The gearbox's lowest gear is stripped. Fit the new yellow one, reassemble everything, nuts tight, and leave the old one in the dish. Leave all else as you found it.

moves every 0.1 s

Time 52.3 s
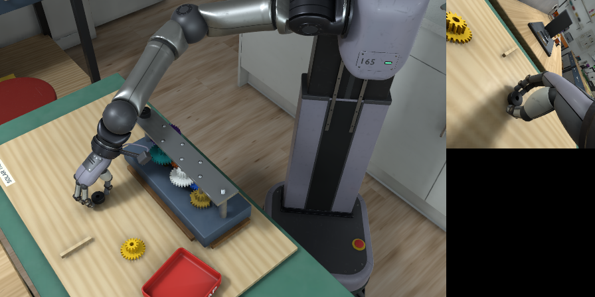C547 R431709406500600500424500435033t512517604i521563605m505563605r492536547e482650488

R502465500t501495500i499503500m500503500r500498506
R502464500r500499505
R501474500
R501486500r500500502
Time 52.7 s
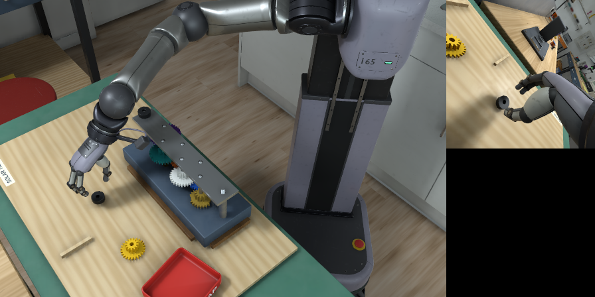C547 R432698406500600500424500435041t513512604i520566605m505566605r492534554e482650489

hold
Rr500500501
hold
Rt500501500
B502501493
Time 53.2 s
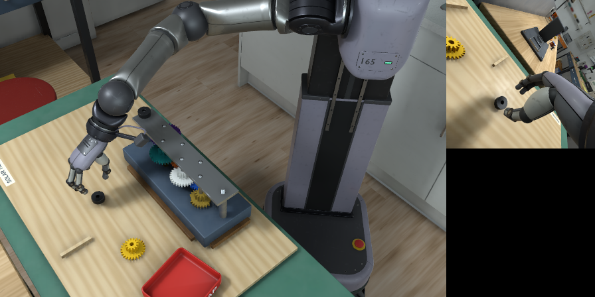C547 R432697406500600500424500435041t513512604i520566605m505566605r492534555e482650489

B505502480
B509504465
B513505453
B516506442
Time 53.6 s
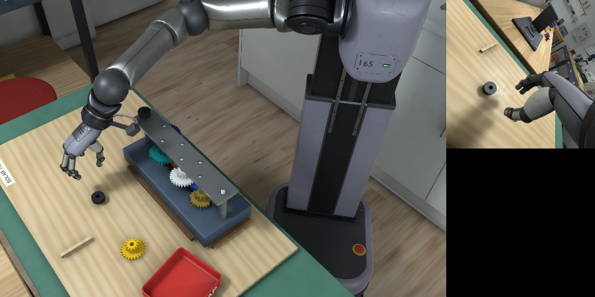C547 R425697418500600500418500443041t513513604i520566605m505566605r492534555e483650496

B518507434
B519507429
B519507427
B519507428
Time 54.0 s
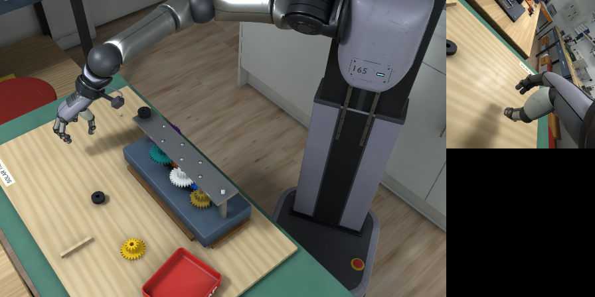C547 R415697446500600500408500461041t513513604i520566605m505566605r492534555e488650510

B518507431
B517506438
B514506448
B510504460
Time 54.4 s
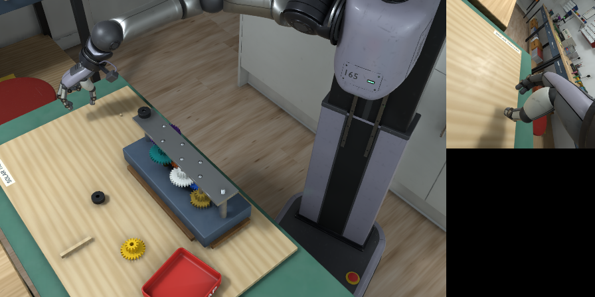C547 R411697472500600500402500479041t513513604i520566605m505566605r492534555e495650522

B507503473
B503501487
hold
hold
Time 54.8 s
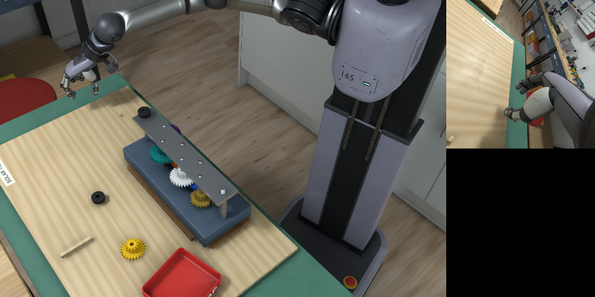C547 R411697480500600500401500484041t513513604i520566605m505566605r492534555e497650525

hold
hold
R502486498500507500500
R506474495500515500500
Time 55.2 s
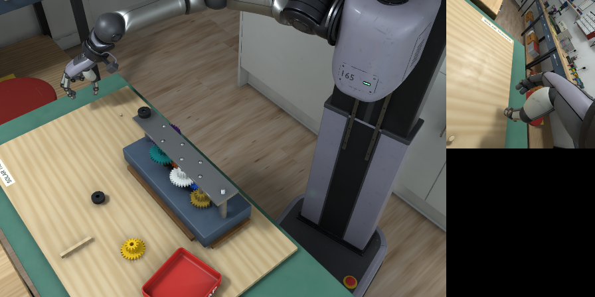C547 R411696480500600500401500486041t513513604i520566605m505566605r492534555e497650525

R520468484500525500500
R534470473500533500500
R544472465500538500500
R548473463500540500500
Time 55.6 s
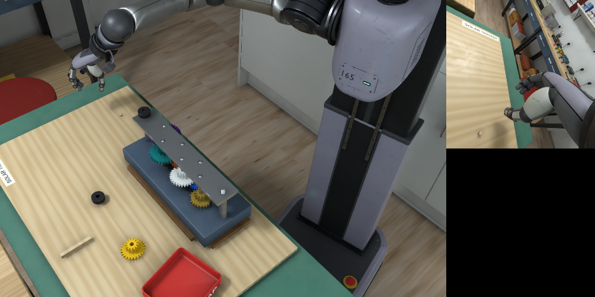C547 R418687474500600499401501515041t513513604i520566605m505566605r492534555e495646523

R549474463501541500500
R550474463501541500500
R550474463501541500500
R550476462501541500500
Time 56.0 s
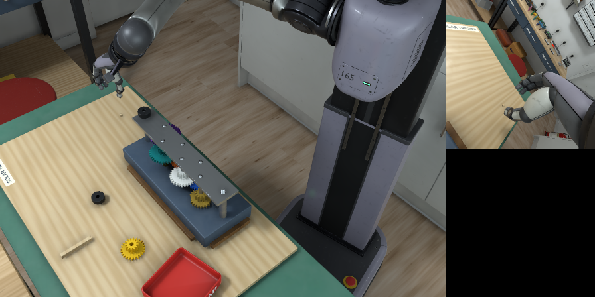C547 R437677459499600499424500565041t513513604i520566605m505566605r492534555e488629513

R549481462501540499500e489444446
R547489464501537499500e495448444
R538500472500532499500e500459452
R527508481500525499500e501474463
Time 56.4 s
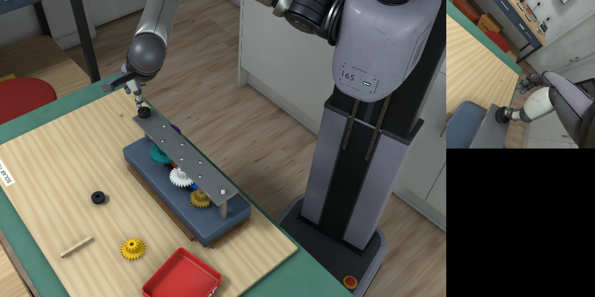C547 R452672448499600500456499590041t513513604i520566605m505566605r492534555e485611495

R514509490500516499500e501488478
R506505496e500496489
hold
hold
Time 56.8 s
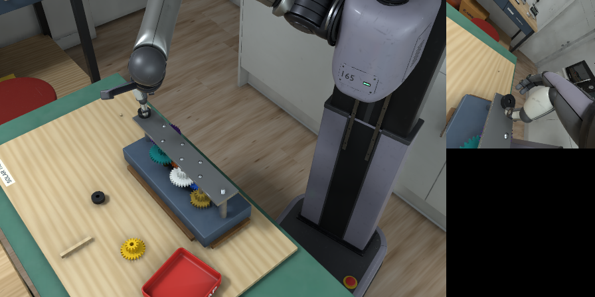C547 R456675445500600501473499596041t513513604i520566605m505566605r492534555e485608489

hold
R502501498
R502504497e501496495
R501510497e502494492
R501514497e501496492
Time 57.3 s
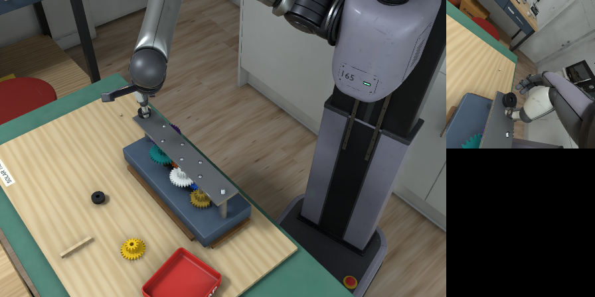C547 R457677444500600500473500596041t513513604i520566605m505566605r492534555e486607487

R501512499
hold
hold
hold
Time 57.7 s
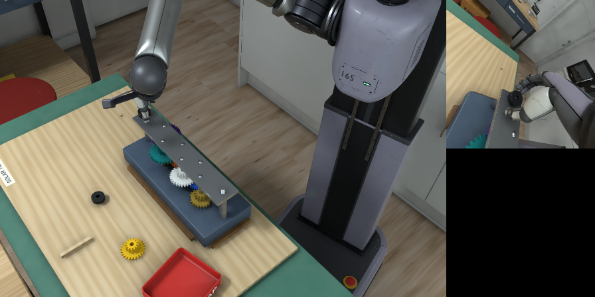C547 R457680444500600500473500596041t513513604i520566605m505566605r492534555e485607486

hold
Rt500505500i500495500m500495500
R501499499
Rm500495500
Rt500504500i500496500m500495500
